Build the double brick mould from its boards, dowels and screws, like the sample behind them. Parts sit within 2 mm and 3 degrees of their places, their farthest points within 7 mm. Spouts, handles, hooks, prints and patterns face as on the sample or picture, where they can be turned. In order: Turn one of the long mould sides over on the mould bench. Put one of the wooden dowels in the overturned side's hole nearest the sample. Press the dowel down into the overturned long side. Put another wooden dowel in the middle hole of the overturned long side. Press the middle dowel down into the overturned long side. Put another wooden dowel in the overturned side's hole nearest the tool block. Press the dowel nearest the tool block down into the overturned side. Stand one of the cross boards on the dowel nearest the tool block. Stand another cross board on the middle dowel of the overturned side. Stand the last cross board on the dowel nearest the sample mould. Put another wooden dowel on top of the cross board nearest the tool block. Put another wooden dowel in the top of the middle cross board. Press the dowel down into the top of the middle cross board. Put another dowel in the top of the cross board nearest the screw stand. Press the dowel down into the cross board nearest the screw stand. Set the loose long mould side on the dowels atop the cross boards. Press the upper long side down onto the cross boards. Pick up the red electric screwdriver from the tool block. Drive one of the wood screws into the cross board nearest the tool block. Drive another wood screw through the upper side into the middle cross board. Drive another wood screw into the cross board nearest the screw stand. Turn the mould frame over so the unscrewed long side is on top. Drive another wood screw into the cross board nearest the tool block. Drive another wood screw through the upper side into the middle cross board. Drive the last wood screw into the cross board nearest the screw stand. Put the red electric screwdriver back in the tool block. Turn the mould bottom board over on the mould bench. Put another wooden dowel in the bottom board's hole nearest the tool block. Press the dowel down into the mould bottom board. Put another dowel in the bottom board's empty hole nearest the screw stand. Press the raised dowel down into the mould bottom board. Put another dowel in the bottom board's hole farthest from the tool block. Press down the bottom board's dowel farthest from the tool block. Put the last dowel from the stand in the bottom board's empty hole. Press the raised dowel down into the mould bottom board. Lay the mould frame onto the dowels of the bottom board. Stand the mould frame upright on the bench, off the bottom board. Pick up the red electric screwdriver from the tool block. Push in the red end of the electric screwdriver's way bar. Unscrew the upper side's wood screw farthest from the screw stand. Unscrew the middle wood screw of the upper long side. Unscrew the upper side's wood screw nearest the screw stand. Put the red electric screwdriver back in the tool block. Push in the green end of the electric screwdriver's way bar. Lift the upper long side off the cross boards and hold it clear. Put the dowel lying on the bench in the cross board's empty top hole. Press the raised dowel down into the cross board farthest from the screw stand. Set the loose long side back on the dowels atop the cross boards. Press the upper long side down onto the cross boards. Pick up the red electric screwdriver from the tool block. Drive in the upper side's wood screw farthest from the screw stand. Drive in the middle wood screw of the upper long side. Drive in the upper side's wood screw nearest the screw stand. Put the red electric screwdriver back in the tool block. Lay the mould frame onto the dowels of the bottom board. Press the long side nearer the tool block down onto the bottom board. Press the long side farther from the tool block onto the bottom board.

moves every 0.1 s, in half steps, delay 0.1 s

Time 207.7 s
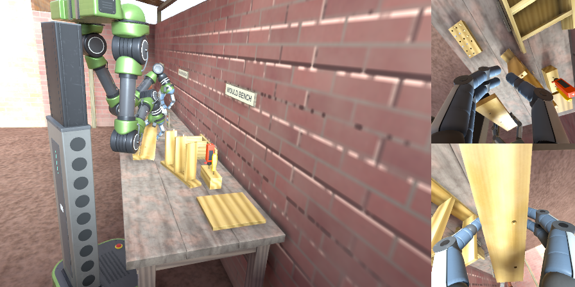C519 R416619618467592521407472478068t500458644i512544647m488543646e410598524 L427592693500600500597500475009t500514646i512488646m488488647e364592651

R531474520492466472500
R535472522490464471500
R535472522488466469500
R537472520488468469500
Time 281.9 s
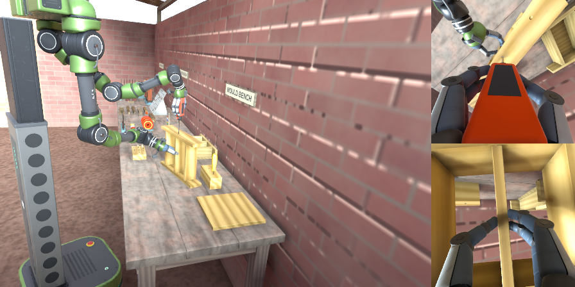C519 R450650639568550554438500579011t500485644i512514646m488513646e367599548 L453589642501600500543500590035t500526644i512473646m488474646e365564626

L496536498
L496538500
hold
L496538500
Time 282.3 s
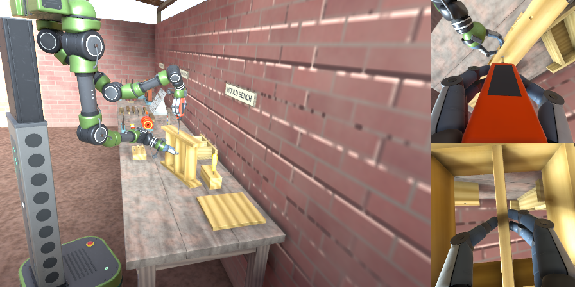C519 R450650639568550554438499578011t500485644i512514646m488513646e366599548 L453589642501600500543500590035t500526644i512473646m488474646e365564626

L496538498
L496538498
L496540498
R502500496
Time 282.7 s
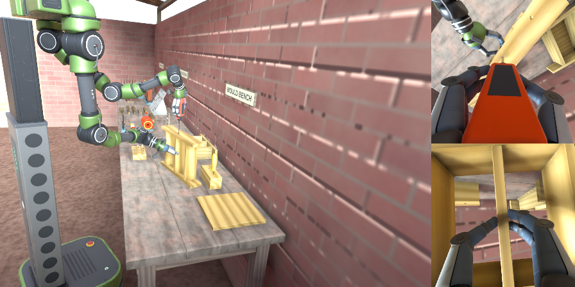C519 R450650639568550554438499578011t500485644i512514646m488513646e366599548 L453590642501600500543500591035t500526644i512473646m488474646e365564626

hold
hold
hold
hold
hold
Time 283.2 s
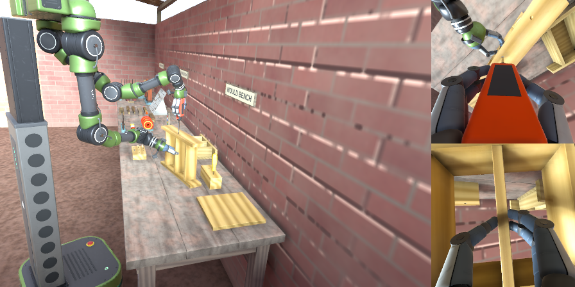C519 R450650639568550554438499578011t500485644i512514646m488513646e366599548 L453590642501600500542500591035t500526644i512473646m488474646e365564626

hold
Rt500526487i500471484m500473486
hold
hold
R502502500500500500500
hold
hold
hold
R502502500
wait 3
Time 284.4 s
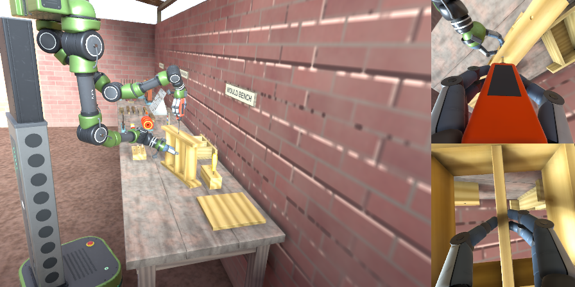C519 R450650639568550554438499578011t500485644i512514646m488513646e367599548 L453590642501600500542499591035t500526644i512473646m488474646e365564626

Rt500519492i500479490m500481491 L496522500
Rt500506498i500493498m500494498 L496504500
Rt500499500i500501500m500501500 L496474500
R500500500t500498500i500502500m500502500 L490446503500502500500
R496496498500506500500t500497500i500503500m500503500 L461442518500492500500
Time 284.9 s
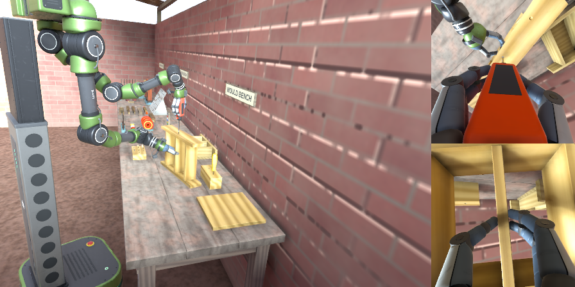C519 R450651639568550554438499578015t500484644i512516647m488515646e366600547 L453588642500600500543500590036t500526644i512474646m488474646e365564626

R488490495498510498500t500495500i500504500m500504500 L424458536500482500500
R479484489498510498500t500491501i500509500m500509500 L395492554500474500500
R475482487500508498500t500493501m500508500 L386514565500470500500
R473482486i500505500m500506500 L386530571500468502500
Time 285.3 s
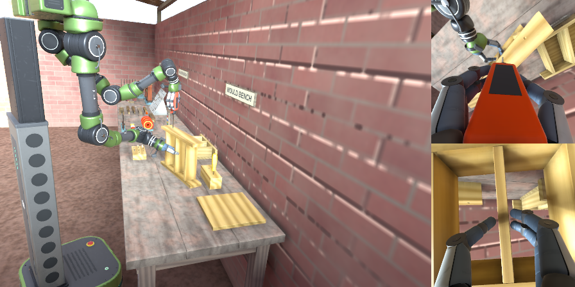C519 R448649638570550550442500581027t500477645i512522647m488521646e366600547 L441583648501600500533500594036t500526644i512474646m488474646e361568628

R473484484500502500500m500502500 L390538573500468502500
R469480480 L396544574500470502500
R469480480t500499500 L398548576500472502500
R475484483 L402552578500474500500
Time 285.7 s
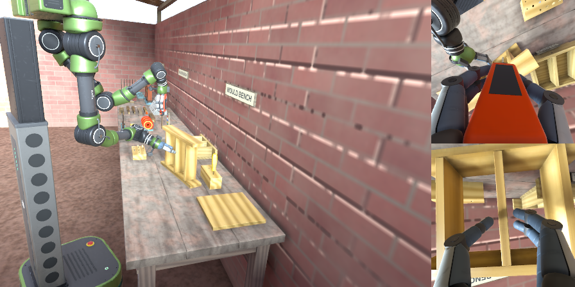C519 R444646635571550549443500582033t500475645i512525647m488525646e365600544 L423589661500600500515500599036t500526644i512474646m488474646e349579633

L402556578500474500500
L406560578500474500500
L410562579500474502500
L414566579500476502500
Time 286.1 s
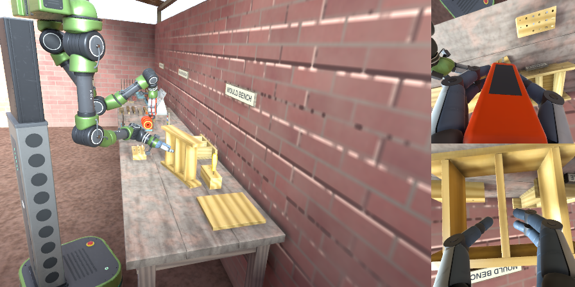C519 R441644634571550550443500582034t500474645i512525647m488525646e364600541 L405601677500600499498501600036t500526644i512474646m488474646e333589638

L418568579502476502500
L420570579502476500500
L422572579502476500500
L426574578500478500500
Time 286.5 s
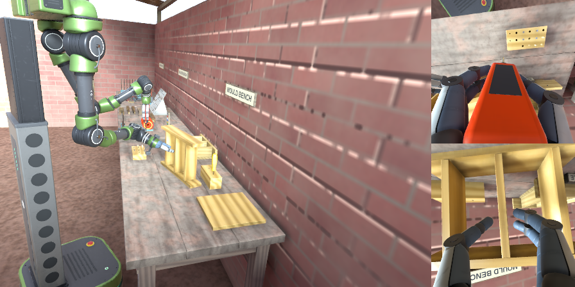C519 R442644634571550550443500582034t500474645i512525647m488525646e364600541 L393612689500600500485500599036t500526644i512474646m488474646e325592640

L430576578500478500500
L438574574502480500500
L446572565502482500500
L463568544502488502500
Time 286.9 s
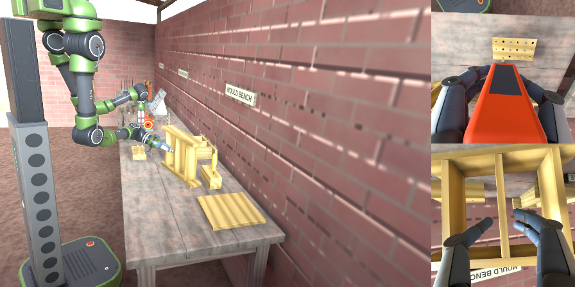C519 R441644634571550550443500582034t500474645i512525647m488525646e364600541 L381626703500600499472501596036t500526644i512474646m488474646e317595642

L479562523
L492540508502496500500
L496518500
hold
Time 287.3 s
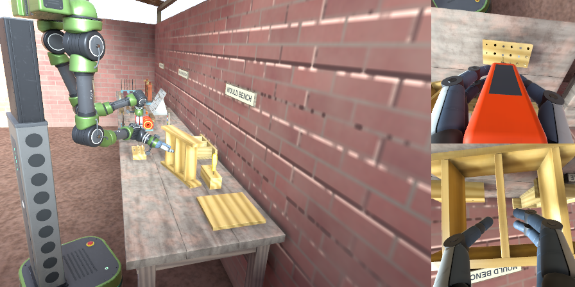C519 R441644634571550549443500582034t500474645i512525647m488525646e364600541 L377636708500600500468500595036t500526644i512474646m488474646e314595642

hold
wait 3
R500500498 L502496496
R502500496
hold
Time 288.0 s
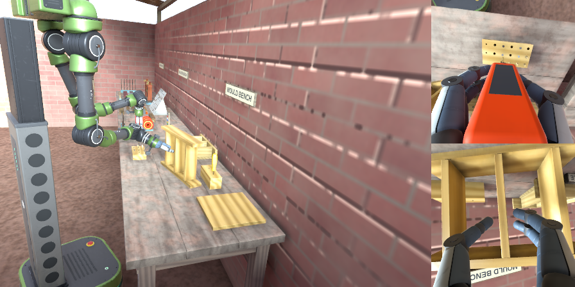C519 R442644634571550549443500582034t500474645i512525647m488525646e364600541 L377636708500600500468500595036t500526644i512474646m488474646e313596642

hold
hold
hold
L498506498
L498516498
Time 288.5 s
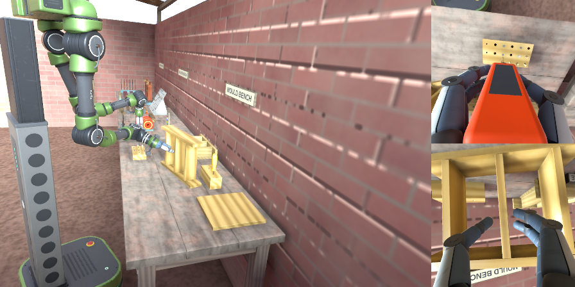C519 R442645634571550549443500582034t500474645i512525647m488525646e364600541 L378636707500600500468500595036t500526644i512474646m488474646e314596642

L498524498
L498522498
L498518498
L498514498
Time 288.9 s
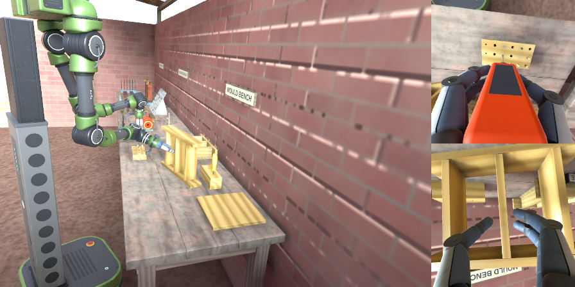C519 R442645634571550549443500582034t500474645i512525647m488525646e364600541 L378641708500600500468500595036t500526644i512474646m488474646e313596641

L498510498
L500508498
L500508498
L500510498
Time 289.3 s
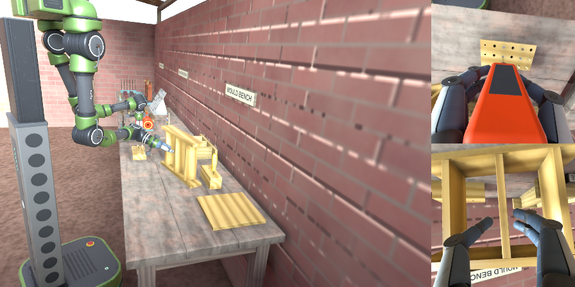C519 R442645634571550549443500582034t500474645i512525647m488525646e364600541 L378643707500600500468500595036t500526644i512474646m488474646e313596641

L498510498
L498512498
hold
hold
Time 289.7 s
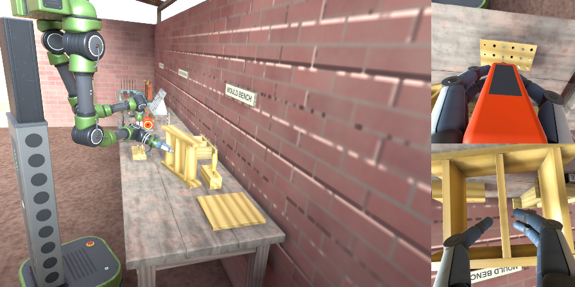C519 R442645633571550550443500582034t500474645i512525647m488525646e364599541 L378644707500600500467500595036t500526644i512474646m488474646e313596641

hold
L498504496
R498498500 L498494496
L498482496
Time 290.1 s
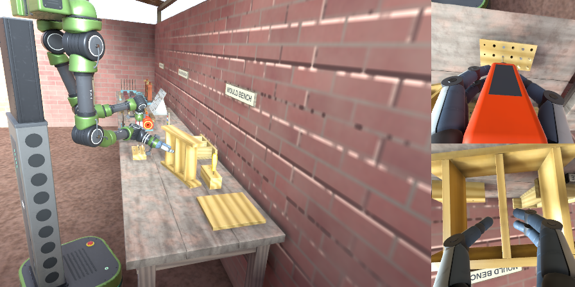C519 R442645634571550550443500582034t500474645i512525647m488525646e364600541 L378644707500600500467500595036t500526644i512474646m488474646e313596641

L498466498
L498452498
L498444498500500500500
L498442498
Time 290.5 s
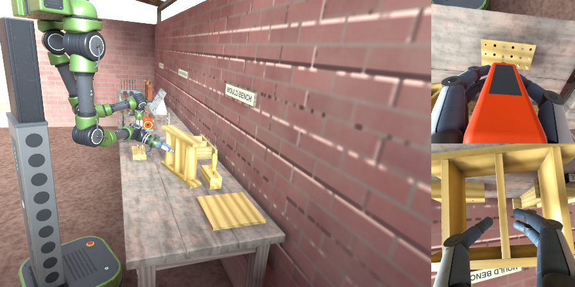C519 R442645634571550549443500582034t500474645i512525647m488525646e364600541 L378640707500600500468500595036t500526644i512474646m488474646e313596641

L498440500
L498444500
L498460498
L500476498
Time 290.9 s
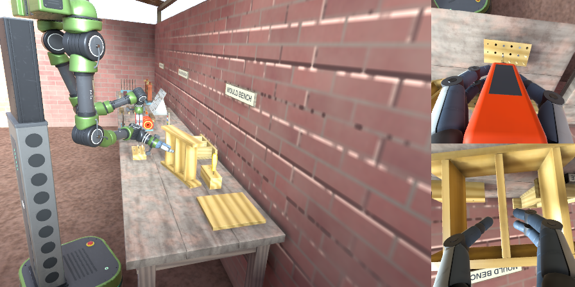C519 R442645634571550550443500582034t500474645i512525647m488525646e364600541 L377631707500600500467500595036t500526644i512474646m488474646e314595642

hold
hold
hold
R478482497 L517456485500516500500
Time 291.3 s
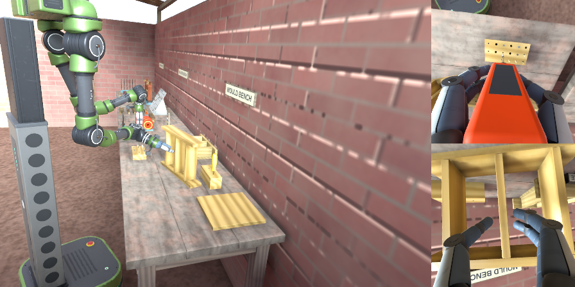C519 R442645634571550549443500582034t500474645i512525647m488525646e364600541 L378628707500600500467500595036t500526644i512474646m488474646e315595643

R458468500 L536414472500530500500
R443464513 L552382461500542500500
R442472529 L556378457500544500500
R449486547 L560380456500544500500
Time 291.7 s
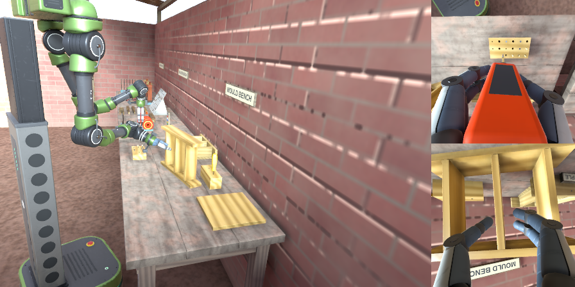C519 R436641634571550549443500582034t500474645i512525647m488525646e363599539 L383617704500600500481500598036t500526644i512474646m488474646e319594643

R457500561 L562382456500544500500
R464510568 L565384454500544500500
R470516570 L569388450500544500500
R474518566 L573392446500542500500
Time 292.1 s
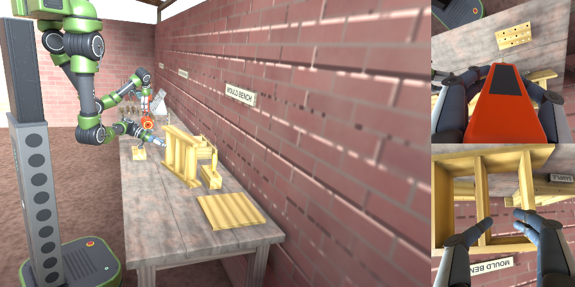C519 R428640644571550549443500582034t500474645i512525647m488525646e365600546 L394597697499600500508500600036t500526644i512474646m488474646e329589646

R480518561 L577396441500542500500
R481518557 L583404439500542498500
R487516549 L588414435498540498500
R490510533 L596428430498536500500
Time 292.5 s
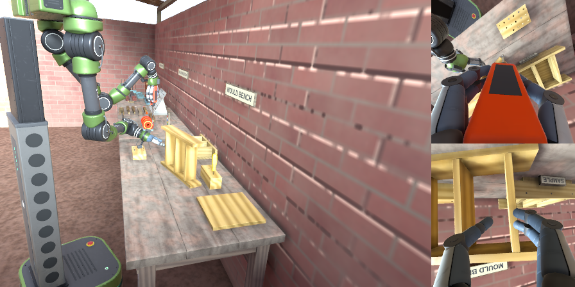C519 R425643656571550549443500582034t500474645i512525647m488525646e366598558 L407579687499600501533499594036t500526644i512474646m488474646e343582646

L600442426500532500500
L602462424500526500500
L596484426500520498500
L573516444
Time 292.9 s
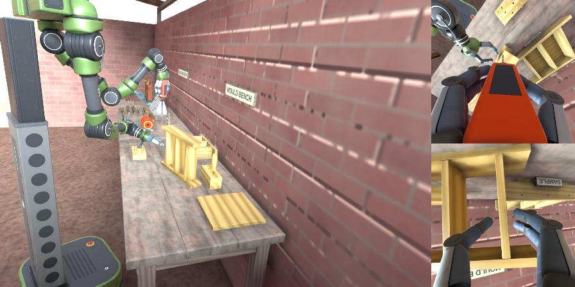C519 R424645660571550549443500582034t500474645i512525647m488525646e366598563 L425569675499600500551500586036t500526644i512474646m488474646e355572643

L544542467
L517540487
L502522496500500498500
hold
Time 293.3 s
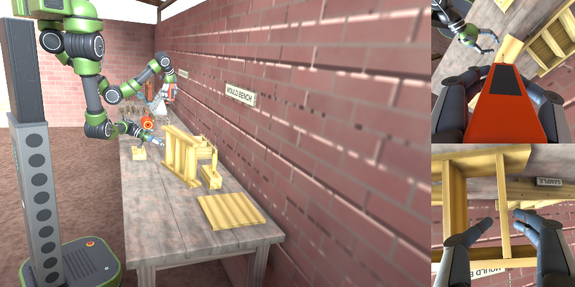C519 R424645660571550550443500582034t500474645i512525647m488525646e366598563 L435574667499600500556500583036t500526644i512474646m488474646e358570639

hold
hold
hold
hold
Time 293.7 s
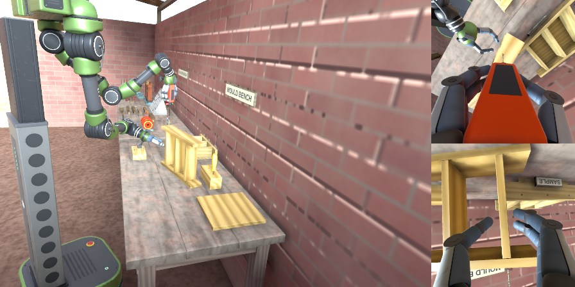C519 R424645660571550550443500582034t500474645i512525647m488525646e366598562 L435575668500600500556500583036t500526644i512474646m488474646e358571639

L496498500
hold
hold
hold
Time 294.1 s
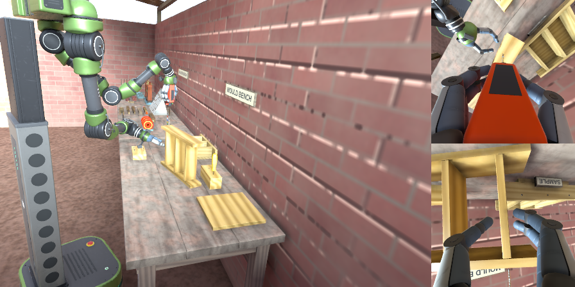C519 R424645660571550549443500582034t500474645i512525647m488525646e366598562 L435575668500600500556500583036t500526644i512474646m488474646e357571639

R506504506 L498500498
R513508509 L498504498
R519510513 L498510500
R519512515 L498510500
R519512515502500498500 L498510500
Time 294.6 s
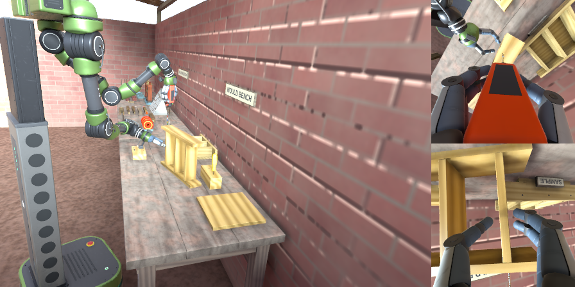C519 R426646661571550549443500582034t500474645i512525647m488525646e367597565 L435576668500600500556500583036t500526644i512474646m488474646e357572639

R519512513 L498508498
R517512511 L498506498
R517512511 L498504498
R515510511 L498504498
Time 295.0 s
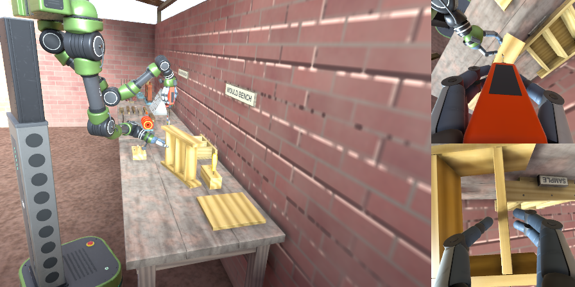C519 R429649664571549550443500582034t500474645i512525647m488525646e368596568 L435578668500600500556500583036t500526644i512474646m488474646e356573639

R513508509 L498504498
hold
hold
hold
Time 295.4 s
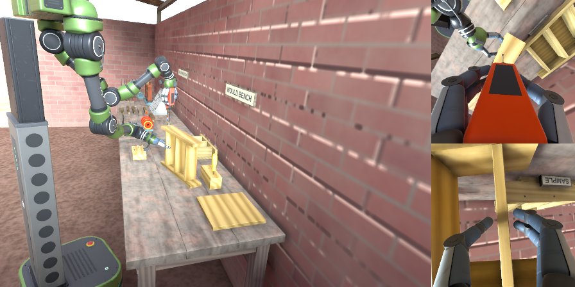C519 R432650666571549550443500582034t500474645i512525647m488525646e369595571 L435580668500600500556500583036t500526644i512474646m488474646e356573639

L496496498
hold
Rt500503500i500495500m500496500 L496498498
Rt500504500m500495500 L498504498
Ri500495500 L498512498
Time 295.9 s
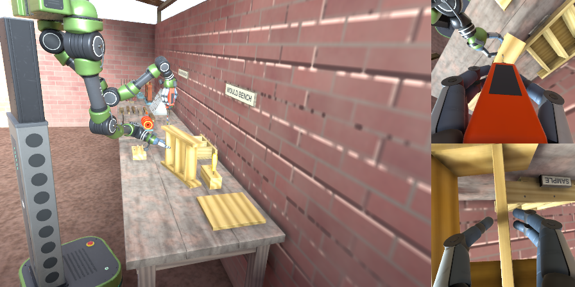C519 R432650666571549550443500582031t500475645i512523647m488524646e369595571 L435580668500600500556500583036t500526644i512474646m488474646e355573639

Rt500504500i500494500m500495500 L498518498
Rt500504500i500495500m500495500 L498520498
Rt500504500i500495500m500495500 L498520498
Rt500504500i500494500m500495500 L498518498
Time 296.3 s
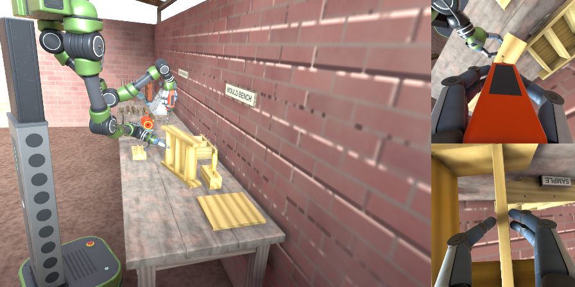C519 R432650666571549550443500582021t500480645i512517647m488518647e369595571 L435584668500600500556500583036t500526644i512474646m488474646e354574638

Rt500504500i500494500m500495500 L498518498
Rt500504500i500499499m500495500 L496524498
Rt500504498i500494497m500496498 L498526500
R502500498500498500500t500517492i500484493m500486494
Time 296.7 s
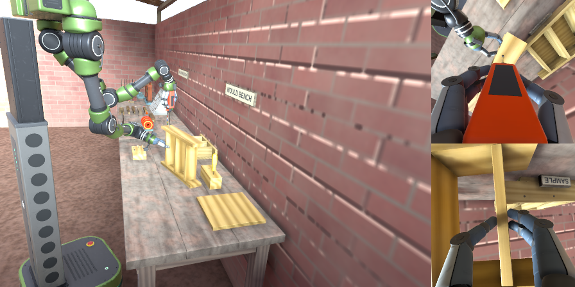C519 R431650666571549550443500582015t500483646i512515647m488515647e369595571 L435584668501600501556499583035t500526644i512474646m488474646e354575638

Rt500528484i500475488m500477488 L498526500
Rt500530482i500473487m500474487
R500500498498498500500t500529483 L496526498
Ri500473487 L496526498
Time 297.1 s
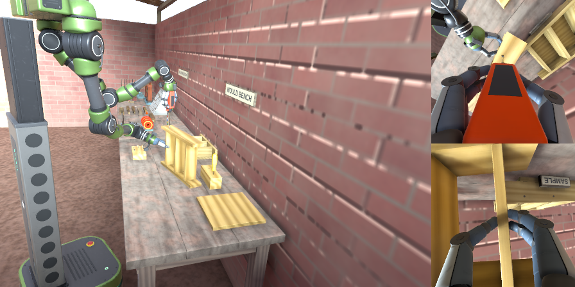C519 R432650666571549551442500581012t500485644i512514646m488514646e369595571 L435584668501600500555499583035t500526644i512474646m488474646e354575639

Rt500528484 L496526498
R500500498500500500500 L496526498
L496526500
L496526500
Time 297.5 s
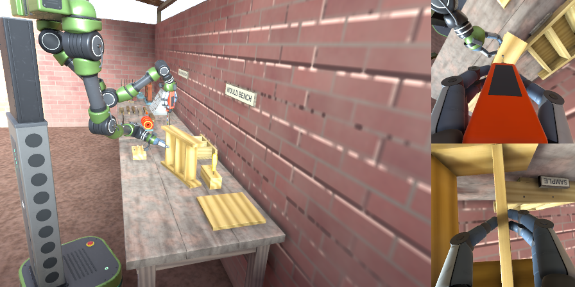C519 R432650666570549551441500581012t500485644i512514646m488514646e369595571 L435585668501600500555499583035t500526644i512474646m488474646e354575638

R500500498500498500500 L496526500
L496526498
L496526498
L496526498
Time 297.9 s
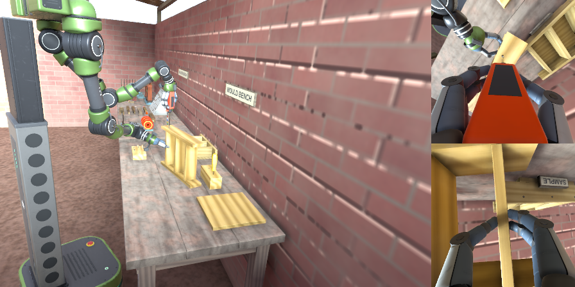C519 R432650666570549552440500580011t500485644i512514646m488514646e369596570 L435585668501600500555499583035t500526644i512473646m488474646e353575639

L496526498
L496526498
R500500496 L496526498
L496526498
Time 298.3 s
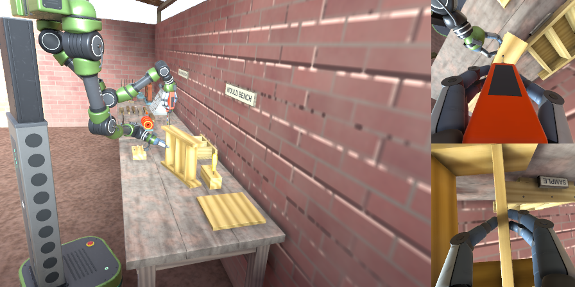C519 R432650666570549552440500580011t500485644i512514646m488514646e369596570 L435586668501600500555499583035t500526644i512473646m488474646e353575638

L496526498
R500500496498498500500 L496526498
L496526498
L496526498
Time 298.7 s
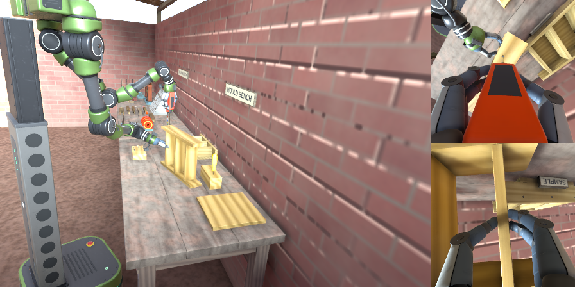C519 R432650666569550552440500580011t500486644i512514646m488514646e369596570 L435586668501600500555499584035t500526644i512473646m488474646e353575638

R500502498500500500500 L496526500
hold
hold
hold
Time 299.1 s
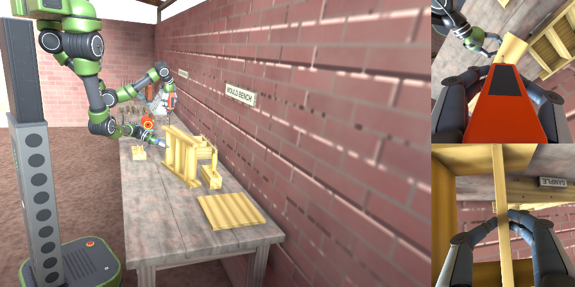C519 R432650666569549553440499580011t500486643i512514646m488514646e369596570 L435586668501600500555499584036t500526644i512473646m488474646e353575638

hold
R500502496500496500500 L496524498
R502502494500494500500 L496524498
R502502494498494500500 L496526498
